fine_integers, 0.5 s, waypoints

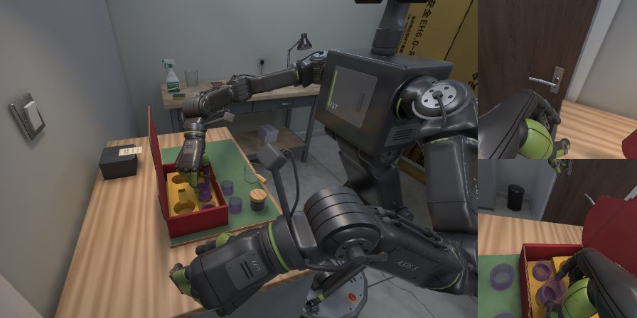R 552 23 82, -17 12 -98, 59 81 0, 21, tips 15 23 124, 15 71 125, 6 45 63, -11 42 56, -22 42 51. L 620 311 184, 35 -66 -67, -88 -47 0, 14, tips 15 -26 124, 15 -67 125, 6 -44 75, -10 -40 66, -21 -39 59. Base. Camera 622 529 502, -27 -79 -54, -95 32 2
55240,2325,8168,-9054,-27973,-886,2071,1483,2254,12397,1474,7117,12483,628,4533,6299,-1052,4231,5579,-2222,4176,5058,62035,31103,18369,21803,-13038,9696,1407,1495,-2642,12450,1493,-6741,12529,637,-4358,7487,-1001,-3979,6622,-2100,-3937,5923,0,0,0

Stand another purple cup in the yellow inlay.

55177,2135,7768,-9081,-27982,-970,522,1610,3949,11995,1698,5450,12090,631,4494,6327,-1074,4252,5565,-2151,4090,5122,62013,31086,18326,21741,-13114,9704,1521,1515,-2657,12463,1555,-6678,12542,624,-4386,7445,-1010,-3986,6590,-2072,-3937,5925,-12,-39,0
